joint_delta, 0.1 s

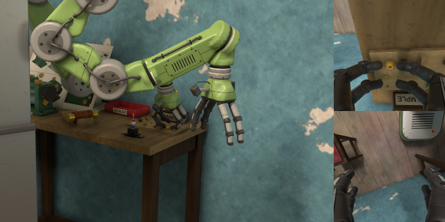R joints 33 -42 85 75 106 164 -17, 347 -370 981, 0 0 -100, 0 100 0, 126, tips 18 -74 147, 18 74 147, -18 74 147, -18 -74 147. L joints -10 18 2 84 137 108 85, 591 142 836, 27 10 -96, -35 94 0, 22, tips 18 19 131, 18 -19 131, -18 -19 130, -18 19 130. Torso joints 758. Base. Camera -628 -1428 1395, 59 77 -24, 80 -60 3

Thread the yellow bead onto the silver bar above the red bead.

L500500500500500500500492t500495500i500506499m500505500r500495500 B500500500
